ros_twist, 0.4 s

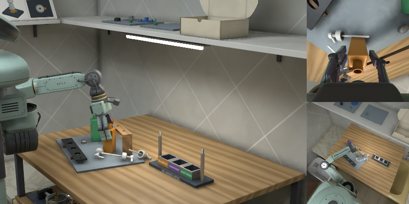R 660 133 92, 16 -20 -97, 78 63 0, 64. Base. Camera -290 -1495 704, 57 79 -24, 81 -59 0

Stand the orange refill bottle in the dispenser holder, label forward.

twist: {linear: {x: 0.000, y: -0.001, z: -0.001}, angular: {x: 0.00, y: 0.00, z: 0.00}}
gripper: {position: 0.033}
cmd_vel: {linear: {x: 0.000, y: 0.000}, angular: {z: 0.000}}
